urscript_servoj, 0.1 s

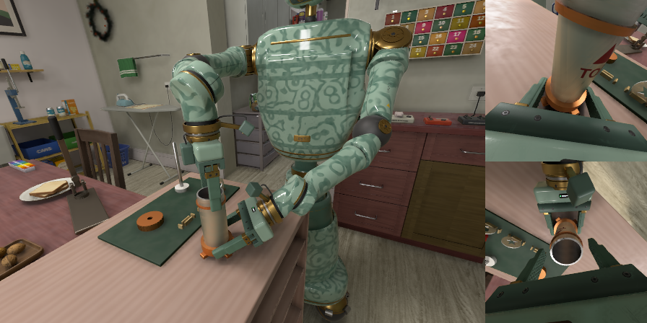R joints 91 11 -93 50 119 -100 118, 613 -118 145, 1 0 -100, 74 67 1, 82. L joints 50 -3 -55 43 -96 26 -69, 612 -116 23, 47 -77 -42, -85 -53 1, 71. Torso joints 353. Base. Camera 960 111 379, -85 -37 -38, -38 92 -6
servoj([1.5958, 0.2004, -1.6306, 0.8771, 2.0852, -1.7430, 2.0560]) # right
rq_move(65) # right
servoj([0.8766, -0.0544, -0.9608, 0.7486, -1.6711, 0.4546, -1.2102]) # left
rq_move(91) # left
set_torso([0.353])
set_base([0.000, 0.000, 0.0000])

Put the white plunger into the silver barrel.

servoj([1.5994, 0.2034, -1.6290, 0.8830, 2.0892, -1.7488, 2.0524]) # right
servoj([0.8768, -0.0532, -0.9616, 0.7495, -1.6717, 0.4560, -1.2090]) # left
rq_move(113) # left
set_base([0.000, 0.000, 0.0001])
